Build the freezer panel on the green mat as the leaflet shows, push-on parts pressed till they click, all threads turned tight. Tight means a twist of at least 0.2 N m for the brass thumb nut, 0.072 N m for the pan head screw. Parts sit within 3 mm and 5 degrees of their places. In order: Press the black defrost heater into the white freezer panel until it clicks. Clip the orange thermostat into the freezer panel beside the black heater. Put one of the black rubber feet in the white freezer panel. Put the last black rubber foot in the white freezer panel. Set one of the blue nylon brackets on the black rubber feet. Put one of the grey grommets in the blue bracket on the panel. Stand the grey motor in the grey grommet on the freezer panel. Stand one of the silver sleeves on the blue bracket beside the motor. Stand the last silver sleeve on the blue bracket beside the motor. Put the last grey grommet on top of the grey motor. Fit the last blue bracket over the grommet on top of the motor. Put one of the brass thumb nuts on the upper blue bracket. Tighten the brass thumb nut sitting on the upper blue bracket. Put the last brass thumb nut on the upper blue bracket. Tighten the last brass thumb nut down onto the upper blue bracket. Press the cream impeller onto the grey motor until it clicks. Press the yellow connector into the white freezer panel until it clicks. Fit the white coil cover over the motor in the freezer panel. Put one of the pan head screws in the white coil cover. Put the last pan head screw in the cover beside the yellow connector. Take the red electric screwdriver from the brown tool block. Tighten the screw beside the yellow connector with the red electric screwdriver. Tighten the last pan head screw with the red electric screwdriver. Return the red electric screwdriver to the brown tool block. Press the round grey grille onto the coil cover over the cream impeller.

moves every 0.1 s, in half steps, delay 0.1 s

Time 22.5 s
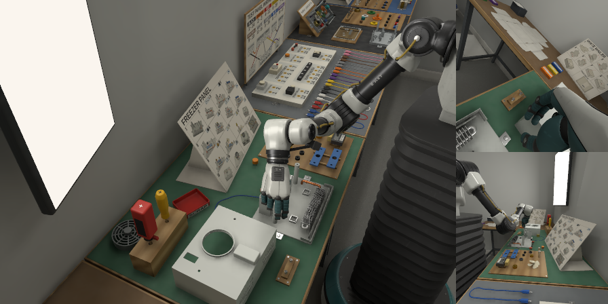C539 R526702435501600492499492400020t515530624i524564625m506564625r490540566l479539560e579672514

R432482594496442499500
R453488606496442499500
R474494615496442499500
R503504622496442499500
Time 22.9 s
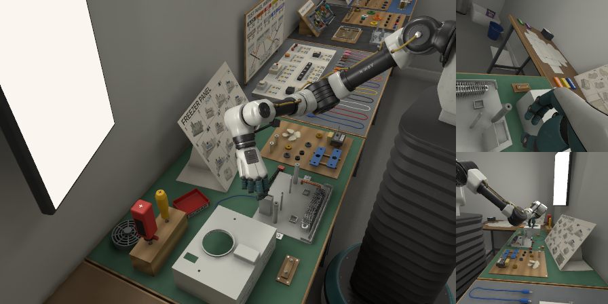C539 R514700453504599490537489408020t515530624i524564625m506564625r490540566l479539560e568659519

R526510620498442499500
R550520617498444499500
R562528611498446499500
R566544602498450499500
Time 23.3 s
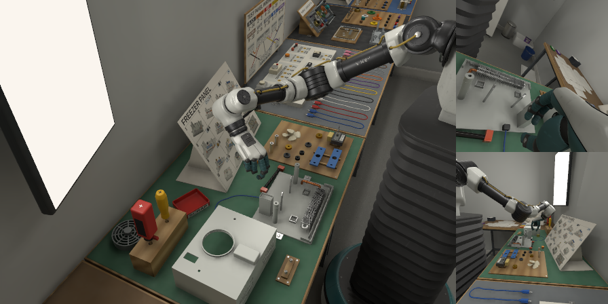C539 R519703476508599490568487428020t515530624i524564625m506564625r490540566l479539560e568654531

R562560589501456498500
R546572561501470498500
R526572533501484498500
R510548510
